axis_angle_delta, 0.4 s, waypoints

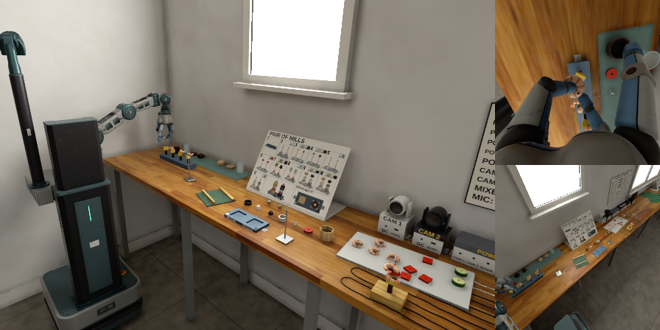R 159 -655 1015, 7 4 -100, -77 -63 -7, 13, tips 0 -17 157, 105 0 152, 0 15 157, -102 0 153. Base. Camera -1798 399 1558, 68 -65 -33, -68 -73 2

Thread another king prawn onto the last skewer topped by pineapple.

position: 0.0 0.0 -4.8; rotation: -0.16 -0.98 -0.07 0.3; gripper: 0.0; thumb: 0.0 0.3 -0.2; index: 0.0 0.0 0.0; middle: 0.0 -0.6 -0.3; ring: 0.0 0.0 0.0
base: 0.0 0.0 0.0
